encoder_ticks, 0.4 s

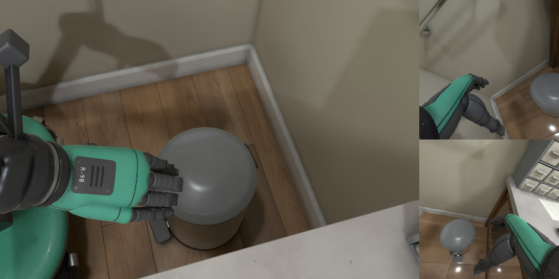R joints 14 69 -7 141 44 -75 75, 455 -224 760, 1 29 -96, 95 -31 -9, 96, tips 15 -12 123, 21 106 124, 4 106 125, -13 107 122, -28 104 102. L joints 42 15 -24 118 8 -100 28, 559 118 765, 0 0 -100, -100 0 0, 96, tips 15 12 123, 21 -106 124, 4 -106 125, -13 -107 122, -28 -104 102. Torso joints 116. Camera 502 -414 1211, 13 42 -90, 96 -27 2
2211,2836,1971,3654,2546,1198,2903,96,15,-12,123,21,106,124,4,106,125,-13,107,122,-28,104,102,2521,2214,1778,3388,2136,915,2365,96,15,12,123,21,-106,124,4,-106,125,-13,-107,122,-28,-104,102,116

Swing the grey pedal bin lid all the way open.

2040,2668,1948,3669,2347,1246,3186,96,15,-12,123,21,106,124,4,106,125,-13,107,122,-28,104,102,2521,2214,1779,3388,2136,915,2365,96,15,12,123,21,-106,124,4,-106,125,-13,-107,122,-28,-104,102,116
